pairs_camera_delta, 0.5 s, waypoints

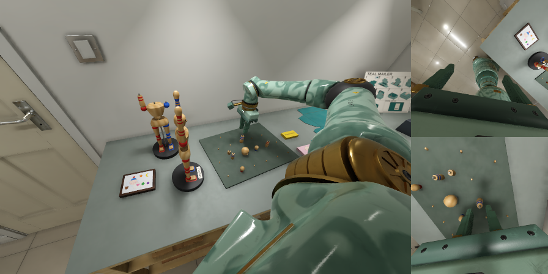R 193 -42 709, -1 75 66, -28 -64 71, 29. L -383 119 122, 0 74 67, 70 -48 53, 110. Base. Head -46 42. Camera 551, 0 -74 -67

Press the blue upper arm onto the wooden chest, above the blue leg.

R: position x=+5 y=+6 z=+7 rotation rx=+0.2 ry=+0.2 rz=-0.2 | L: position x=-1 y=+0 z=+0
